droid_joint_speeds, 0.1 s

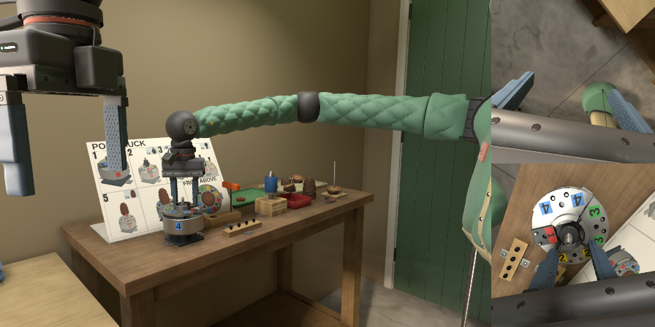R joints 96 20 -99 81 -84 84 135, 880 16 102, 0 -1 -100, 97 26 0, 45. L joints -22 122 20 100 118 -80 19, 705 567 294, 0 0 -100, 0 -100 0, 110. Torso joints 628. Base. Camera 447 827 350, 30 -94 -16, -95 -30 -1

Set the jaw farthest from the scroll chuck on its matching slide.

[0.01, -0.01, 0.01, -0.02, 0.01, 0.02, -0.01, 0.60, -0.01, 0.00, 0.00, -0.01, 0.00, 0.00, 0.00, 0.00, 0.000, 0.000, 0.000, 0.00]
